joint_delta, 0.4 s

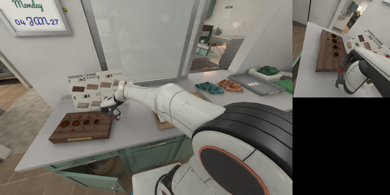R joints -23 -7 121 21 42 -62, 482 271 1042, 1 2 -100, 61 79 2, 5, tips 24 46 154, 26 83 157, 9 63 94, -14 59 84, -31 57 77. Torso joints 486. Base. Camera 24 139 1563, 75 -17 -64, -21 -98 0

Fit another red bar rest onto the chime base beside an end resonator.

R391586438489426603495t500503499i500497498m500500500r500501500l500500500
